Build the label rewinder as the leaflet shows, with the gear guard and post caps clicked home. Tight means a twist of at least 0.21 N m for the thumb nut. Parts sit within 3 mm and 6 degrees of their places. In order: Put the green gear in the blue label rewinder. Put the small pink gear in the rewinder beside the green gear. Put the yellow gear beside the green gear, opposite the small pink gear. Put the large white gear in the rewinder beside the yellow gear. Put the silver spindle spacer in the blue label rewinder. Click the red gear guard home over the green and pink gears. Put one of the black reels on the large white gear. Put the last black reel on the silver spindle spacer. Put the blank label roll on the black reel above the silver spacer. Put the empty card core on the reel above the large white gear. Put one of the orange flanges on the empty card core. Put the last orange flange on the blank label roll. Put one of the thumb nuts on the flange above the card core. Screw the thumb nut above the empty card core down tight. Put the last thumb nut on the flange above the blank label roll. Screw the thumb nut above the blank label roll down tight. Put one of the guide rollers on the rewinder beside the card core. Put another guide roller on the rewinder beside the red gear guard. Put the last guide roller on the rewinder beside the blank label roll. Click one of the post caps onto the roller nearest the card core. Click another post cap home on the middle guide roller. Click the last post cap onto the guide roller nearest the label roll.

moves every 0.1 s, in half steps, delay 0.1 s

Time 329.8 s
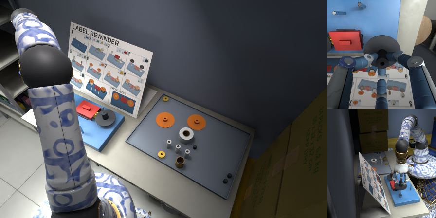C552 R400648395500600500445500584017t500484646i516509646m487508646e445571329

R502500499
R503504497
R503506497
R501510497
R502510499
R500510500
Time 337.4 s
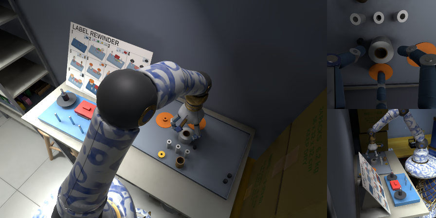C552 R531671357499600500455500589069t500457647i537521647m463521647e490563303

hold
R500500500
hold
R499500498
R500504496
R500506496
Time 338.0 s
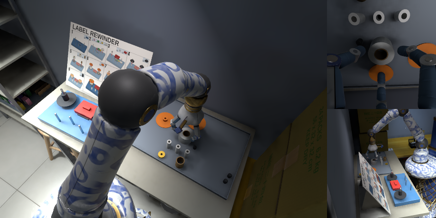C552 R530671356500600500455500589069t500457647i537521647m463521647e490563303

R499508498
R500510500
R500510500
R500510500
R500510500
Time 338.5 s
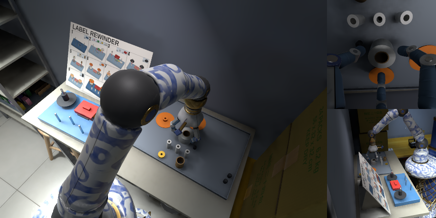C552 R530674356500600500455500589069t500457647i537521647m463521647e491563304

R500510500
R500510500
R500510500
R500512500t500501500i499499500m501500500
R500512500t500505500i495497500m505498500
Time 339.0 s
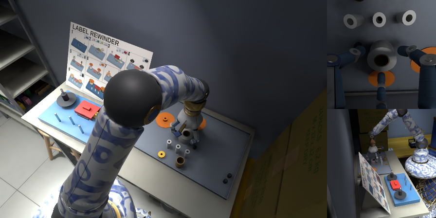C552 R530677356500600500455500589069t500457647i537521647m463521647e492564305

R500510500t500506500
R500506500t500506500i495497500m505497500
Rt500506500i495497500m505497500
Rt500506500i495497500m505497500
R500500500t500506500i500500499m505497500
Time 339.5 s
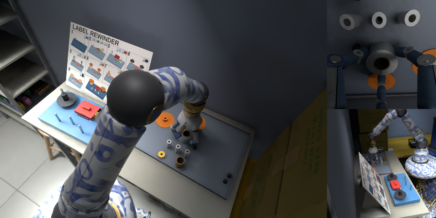C552 R530679356500600500455500589055t500465647i531518647m469518647e492565306

Rt500505498i494496498m505497498
Rt500511496i485491495m513492495
Rt500516494i477487491m520488491
Rt500517494i477487491m521487491
Rm521488491
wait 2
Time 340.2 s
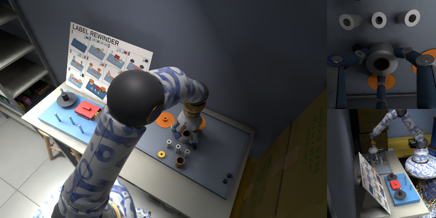C552 R530679356500600500455500589051t500467646i530517647m470517646e492565306

R500492500
R500478500
R496456500
R486432498
R468420497
R446418496m522489491
